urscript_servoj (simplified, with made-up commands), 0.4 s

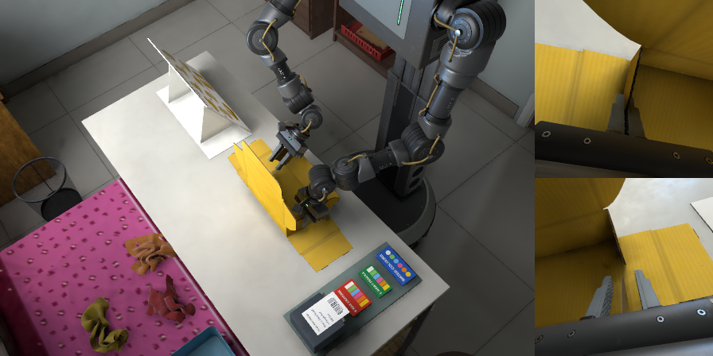R joints 52 5 -137 79 6 -74 131, 465 -69 44, 76 0 -65, 0 -100 0, 34. L joints 11 5 -23 74 -3 -65 25, 521 175 30, 33 0 -94, -1 -100 0, 2. Torso joints 937. Base. Camera 962 822 1522, -25 -48 -84, -83 55 -7
right: servoj([0.9052, 0.0841, -2.3866, 1.3752, 0.1104, -1.2841, 2.2828])
right: rq_move(176)
left: servoj([0.1885, 0.0856, -0.3951, 1.2984, -0.0530, -1.1266, 0.4382])
left: rq_move(250)
set_torso([0.937])
set_base([0.000, 0.000, 0.0000])

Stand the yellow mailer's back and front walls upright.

right: servoj([0.8873, 0.1416, -2.1395, 1.2742, -0.0988, -1.0750, 2.2266])
left: servoj([0.2062, 0.0749, -0.3835, 1.2541, -0.0680, -1.1263, 0.4335])
left: rq_move(255)
set_base([0.000, 0.000, 0.0004])
